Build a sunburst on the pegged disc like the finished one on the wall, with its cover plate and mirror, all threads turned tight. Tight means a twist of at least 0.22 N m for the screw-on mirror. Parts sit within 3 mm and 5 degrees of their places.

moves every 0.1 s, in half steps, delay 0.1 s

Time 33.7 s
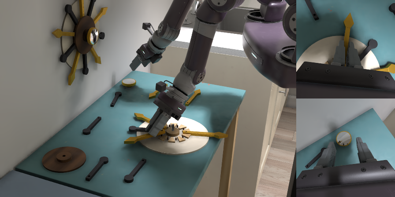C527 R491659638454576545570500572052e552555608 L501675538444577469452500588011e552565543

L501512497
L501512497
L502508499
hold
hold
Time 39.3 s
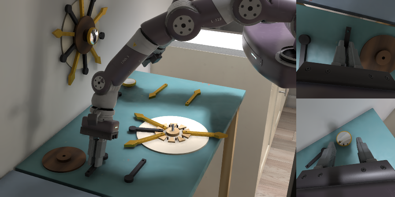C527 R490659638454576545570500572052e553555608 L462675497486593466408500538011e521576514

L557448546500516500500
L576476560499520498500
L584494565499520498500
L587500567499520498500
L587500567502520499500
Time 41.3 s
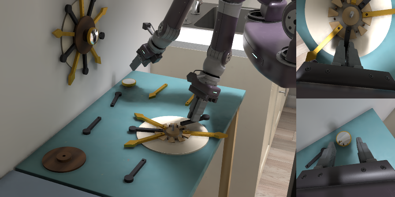C527 R491659638454576545570500572052e552555608 L536674557467593481451501587011e566553553

hold
L504500499
hold
L502504499
L502508499
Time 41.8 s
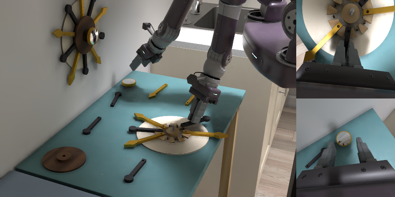C527 R491659638454576545570500572052e552555608 L536675558467593482451500587011e567555553

L501510497
L502510499
L502512499
L504514499
hold
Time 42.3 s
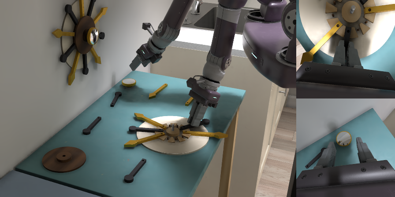C527 R491659638454576545570500572052e552555608 L536678558467593481451500587011e566558554

L502502499
hold
hold
L501502497500500500515
hold
hold
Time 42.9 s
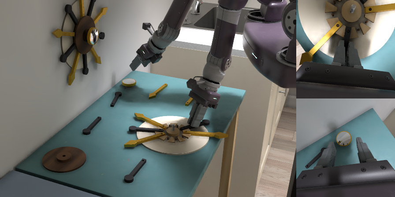C527 R491659638454576545570500572052e552555608 L536679558467593482451500587024e566558554

hold
R506498498497494497500 L502488499
R511502496491482488500 L504470499
R517506493486474482500 L500452489503508497508
R519506493483472479500 L494440470505520491500
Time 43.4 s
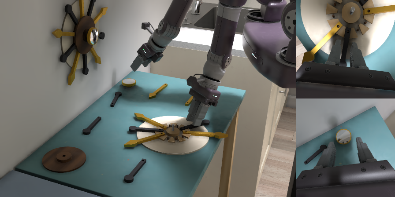C527 R492660638454581538564500577052e553554610 L536675558467593482452500588034e567556554

R519506493484472476500 L487446447507528484507
R517506493486472475500 L483466425507530480500
R517506495489470478500 L480484413506530478508
R520506496493468481500 L480490407506530478500
R521506498495464487500 L478490401504532483509
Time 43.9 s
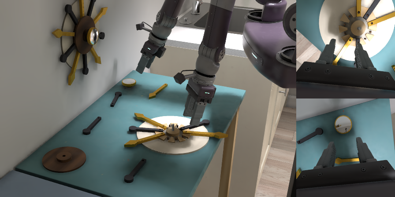C527 R496662637465592516541500591052e548548617 L532666541480598495475500597049e560543537

R521504498498462494500 L476490397500534489500
R521504498501462502500 L473490394499534498509
R521502498501462504500 L471488395499534507500
R519502499501466504500 L473490410499530513503
R513502499500474504500 L479492435500522515500
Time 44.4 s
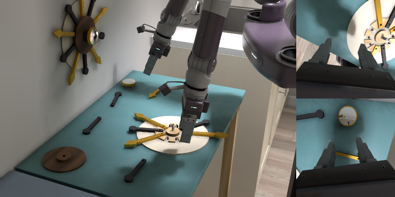C527 R500664636464593503508500600052e554550621 L524663515483599502506499600070e554540514

R508502499500480504500e515512505 L484494455499514513500
R506502500500482504500e504500509 L487494462499512513500e521506477
R509502501500482504500e497498508 L485496463501514513500e506502472
R510502498500478506500e504500511 L481494454503516518500e499502464
R512502497500474506500e507504512 L479494448503516523500e503506458
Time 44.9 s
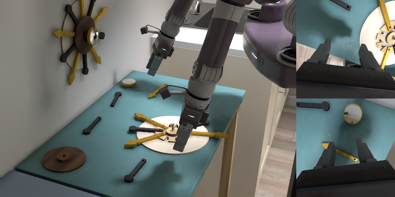C527 R503665636461592496490500599052e558552622 L520662504473596507520498598070e562542504

R514500499499470509500e507504517 L479490446503518525500
R516502498497466510500 L478490444506520526500
R518502497496464510500e505510524 L476488441509522529500e501516437
R518504497496462510500e499506530 L476488439510522530500
R518504497496464512500e493506535 L476488439509522529500
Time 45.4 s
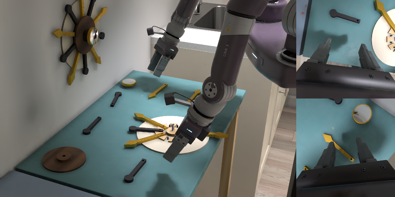C527 R506666635457588482462501592052e560554627 L514660489453586519537499593070e562544491

R520506496494464513500e490508539 L478488440510520524500
R521504498492462512500e488508541 L485490452509516518500
R521504498491462510500 L495494476
R521504498491462510500 L500496494501502504500
R521502498490464508500
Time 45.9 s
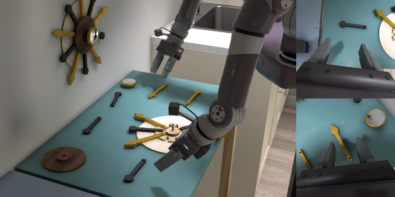C527 R511667634458582462433500574052e558556637 L510658478444576532549499587070e562550477

R523504497492464507500 L503498501
R523504497493462505500
R520504496495468504500 L502500499
R513500499496484501500
R504498500498496501500
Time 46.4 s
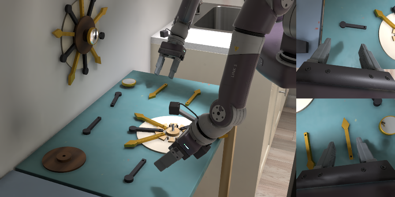C527 R515668633467577445414500551052e557562644 L510658478444576532549499587070e562550476

hold
hold
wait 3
R502500499
hold
hold
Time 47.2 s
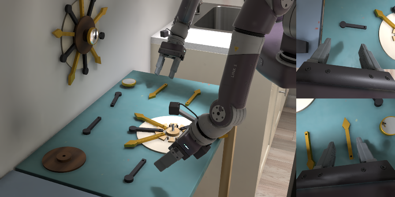C527 R515668634468576444414500550052e557562644 L510658478444576532549499587070e562550476

hold
R493520494500500500483
R485542489500500500478
R486552491
R491548495
R497532497
